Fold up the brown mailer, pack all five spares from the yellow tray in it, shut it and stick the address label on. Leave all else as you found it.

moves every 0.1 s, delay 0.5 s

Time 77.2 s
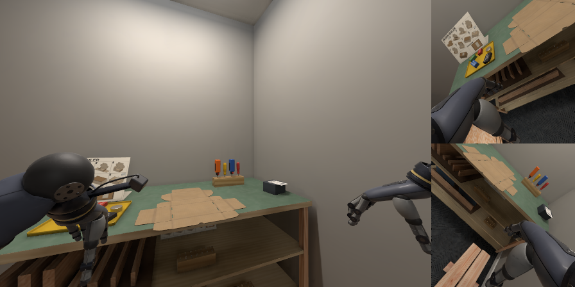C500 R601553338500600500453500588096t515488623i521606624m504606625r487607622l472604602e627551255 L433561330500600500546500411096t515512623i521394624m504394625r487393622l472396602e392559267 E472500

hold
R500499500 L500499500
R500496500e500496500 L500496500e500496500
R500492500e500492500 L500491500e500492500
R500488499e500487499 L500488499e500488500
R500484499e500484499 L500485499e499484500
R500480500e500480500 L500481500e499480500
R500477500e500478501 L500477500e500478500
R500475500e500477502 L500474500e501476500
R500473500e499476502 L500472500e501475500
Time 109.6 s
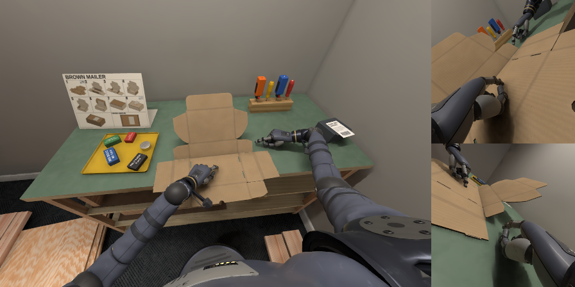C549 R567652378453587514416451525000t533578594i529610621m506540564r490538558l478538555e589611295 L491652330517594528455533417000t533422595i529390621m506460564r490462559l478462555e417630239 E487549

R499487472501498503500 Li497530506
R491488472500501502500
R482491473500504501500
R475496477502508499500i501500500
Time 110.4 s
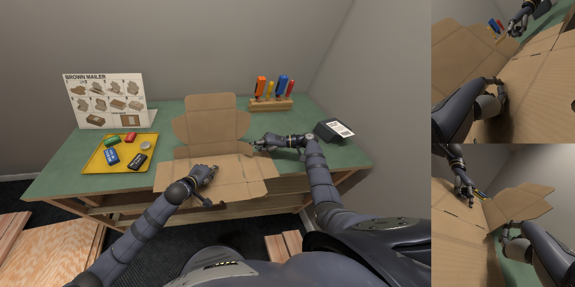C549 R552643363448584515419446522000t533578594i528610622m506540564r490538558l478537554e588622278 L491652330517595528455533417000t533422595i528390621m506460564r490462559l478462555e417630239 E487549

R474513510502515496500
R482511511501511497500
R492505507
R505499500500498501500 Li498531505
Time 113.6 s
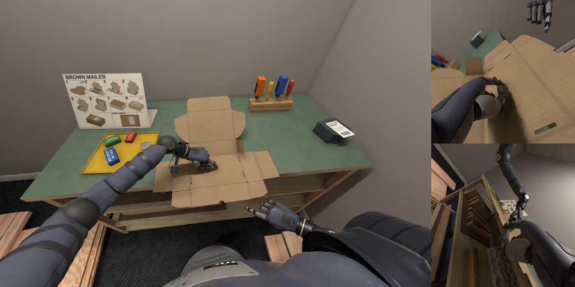C549 R542656295468575559416449519000t533578594i529609622m506540564r490538558l478537554e571609191 L485649342511599503402511481000t533422595i528392622m506460564r490462559l478462555e407605277 E487549

Li501524504
R496500506e507502504 Li501523504
R491499514e516506510
R488499519e522509515 Li501523504
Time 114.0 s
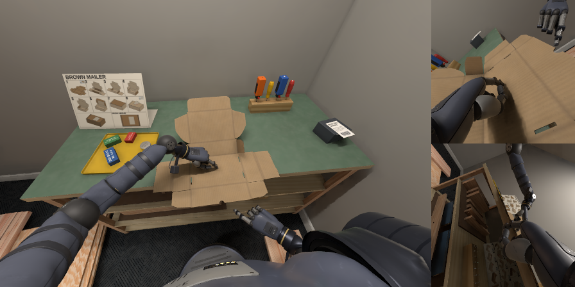C549 R534662294477571566416451523000t533578594i529609622m506540564r490538558l478537554e566607188 L485649342511599503402511481000t533422594i529392622m506460564r490462559l478462555e407605277 E487549

R487499520e518511517
R489492516e513508513
R494480509500499500500e512500505 Li501522504
R498469508500495498500e521498507
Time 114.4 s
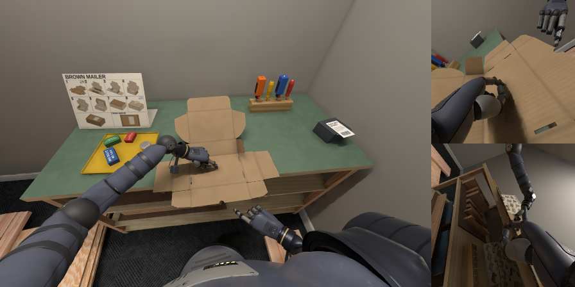C549 R534662295477571566416451523000t533578594i529609622m506540564r490538558l478537554e567608188 L485649342511599503402511481000t533422595i529392622m506460564r490462559l478462555e407605277 E487549

R500466512500489494500i499501499e534501520 L496515496498503506500i502521504
R500466519501485494500i498502499e538508533 L496515496
R500468525501485494500e534513544 Li502520504
R498473529498488496500i497506498
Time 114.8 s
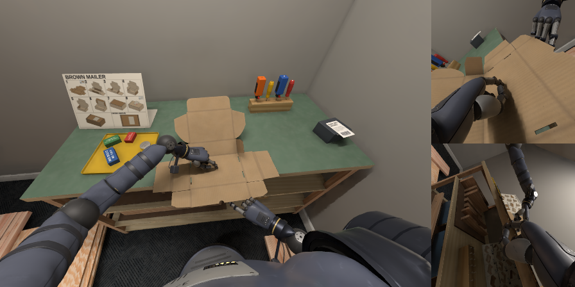C549 R529660302477571566416451522000t533578594i529609622m506540564r490537557l478537554e575611194 L485648342511599503402511481000t533422594i529392622m506460564r490462559l478462555e407605277 E487549

R496480531494494500500
R496488532491498502500i496506498 Li502519504
R495495532487500501500
R495501532483501499500i495506498 Li502518504
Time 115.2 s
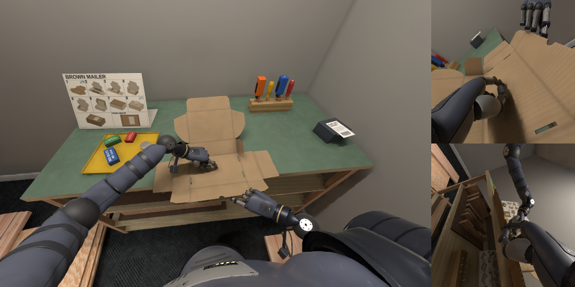C549 R529647307472572563410457509000t533578594i531606623m506540564r490538558l478537554e587612202 L485648342511599502402511482000t533422594i529393622m506460564r490462559l478462555e408605277 E487549

R496506530480501497500i495504498e499511555
R496508526478502494500i495503499e497507554 Li502517504
R496509521478503490500e497502552 Li502517504
R498508515483503491500i496500500 Li502517504
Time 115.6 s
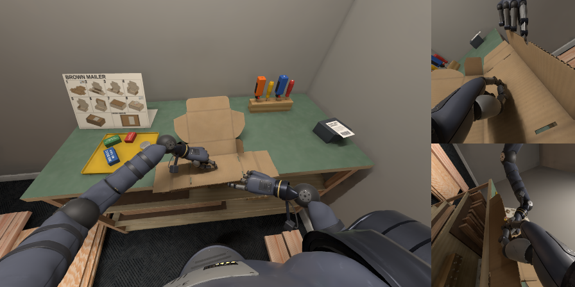C549 R527639319467577554408460501000t533578594i531608622m506540564r490538558l478537554e596619224 L485649342511599502402511482000t533422594i529393622m506460564r490462559l478462555e407605277 E487549

R500505507492502495500i497498501 Li502517504
R501502500503501501500 Li502516504
R501498492514500507500
R502495482521500510500i495496502 Li502516504
